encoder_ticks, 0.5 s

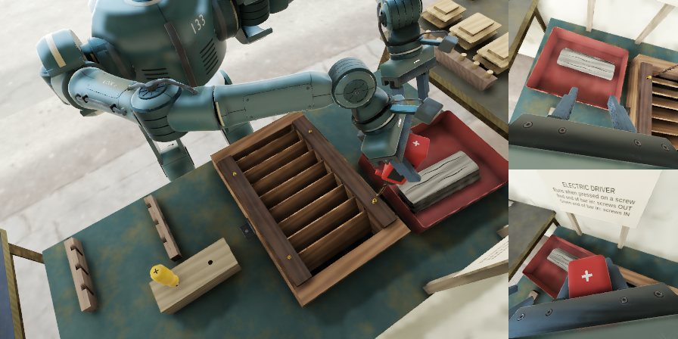R joints 103 -22 -90 40 -102 57 -146, 594 248 265, 58 40 -71, 57 -82 0, 42. L joints 90 90 -81 118 -103 67 -149, 462 415 188, 57 0 -82, 0 -100 0, 56. Torso joints 338. Base. Camera 695 -104 743, -46 19 -87, 51 86 -8
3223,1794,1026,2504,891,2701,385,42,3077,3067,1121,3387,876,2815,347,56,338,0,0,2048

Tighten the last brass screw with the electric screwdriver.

3194,1801,1002,2525,869,2676,416,32,3076,3064,1120,3382,876,2813,346,56,338,0,0,2048
